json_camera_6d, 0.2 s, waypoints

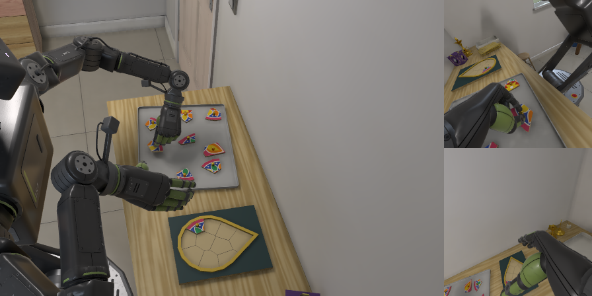R -119 60 1003, 21 -7 97, 90 40 -17, 96, tips 15 -12 123, 21 106 124, 4 106 125, -13 107 122, -28 104 102. L -221 -21 1580, -41 62 67, -13 -77 63, 0, tips 15 -37 124, 16 -57 125, 7 -44 66, -10 -41 59, -21 -41 53. Base. Camera 1264, 8 -64 -77
{"right": {"position": [-0.119, 0.060, 1.003], "rotation": [0.382, -0.912, -0.151, 0.899, 0.404, -0.168], "gripper": 0.096, "thumb": [0.015, -0.012, 0.123], "index": [0.021, 0.106, 0.124], "middle": [0.004, 0.106, 0.125], "ring": [-0.013, 0.107, 0.122], "little": [-0.028, 0.104, 0.102]}, "left": {"position": [-0.221, -0.021, 1.580], "rotation": [-0.902, -0.171, -0.396, -0.131, -0.766, 0.629], "gripper": 0.000, "thumb": [0.015, -0.037, 0.124], "index": [0.016, -0.057, 0.125], "middle": [0.007, -0.044, 0.066], "ring": [-0.010, -0.041, 0.059], "little": [-0.021, -0.041, 0.053]}, "base": [0.000, 0.000, 0.000]}

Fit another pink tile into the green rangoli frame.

{"right": {"position": [-0.119, 0.060, 1.003], "rotation": [0.382, -0.912, -0.151, 0.899, 0.405, -0.167], "gripper": 0.096, "thumb": [0.015, -0.012, 0.123], "index": [0.021, 0.106, 0.124], "middle": [0.004, 0.106, 0.125], "ring": [-0.013, 0.107, 0.122], "little": [-0.028, 0.104, 0.102]}, "left": {"position": [-0.220, -0.021, 1.579], "rotation": [-0.901, -0.165, -0.402, -0.140, -0.766, 0.628], "gripper": 0.000, "thumb": [0.016, -0.043, 0.122], "index": [0.017, -0.051, 0.123], "middle": [0.007, -0.044, 0.066], "ring": [-0.010, -0.041, 0.060], "little": [-0.021, -0.041, 0.054]}, "base": [0.000, 0.000, 0.000]}
